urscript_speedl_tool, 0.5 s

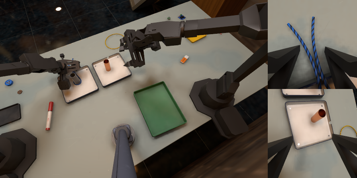R -45 498 412, -49 85 20, -28 -37 89, 66. L -346 636 459, -5 84 54, 99 -2 12, 41. Camera 1448, 0 89 45, 100 0 0

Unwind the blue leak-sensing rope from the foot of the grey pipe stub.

speedl(in_tool([0.000, 0.000, 0.000, 0.00, 0.00, 0.00]), a=5) # right
rq_move(0) # right
speedl(in_tool([0.003, -0.014, 0.002, 0.04, 0.00, -0.02]), a=5) # left
rq_move(190) # left
